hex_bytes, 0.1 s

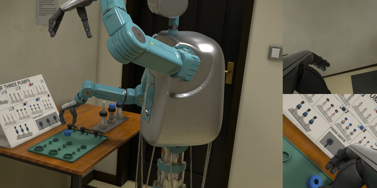R -332 692 1906, 0 100 0, -92 0 39, 41, tips 15 19 124, 21 75 126, 4 74 126. L -221 156 1294, 0 100 0, 99 0 11, 96, tips 15 12 123, 21 -106 124, 4 -106 125. Base. Camera 761, 2 26 97, 100 -7 0

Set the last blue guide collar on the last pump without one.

80380085C800800800924800800800800800800800800800800800800800800800000800800800800800800800800800800800800
